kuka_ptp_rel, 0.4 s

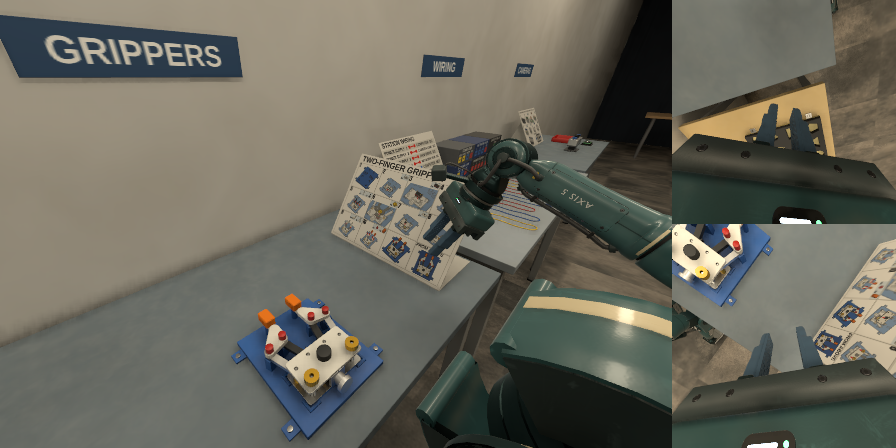R joints 106 115 -88 107 -78 84 -57, 309 -544 196, 42 18 -89, 72 -66 21, 34. L joints 112 77 -97 117 -79 100 -80, 370 350 201, 0 -1 -100, -86 51 0, 19. Torso joints 346. Base. Head -44 28. Camera 95 -63 502, 64 -61 -47, -69 -73 0

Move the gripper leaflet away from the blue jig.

R: PTP_REL {A1 1.86, A2 2.90, A3 -1.67, A4 -20.24, A5 10.55, A6 -1.74, A7 3.94}
L: PTP_REL {A1 0.07, A2 -0.05, A3 0.05, A4 -0.05, A5 0.07, A6 0.10, A7 0.01}
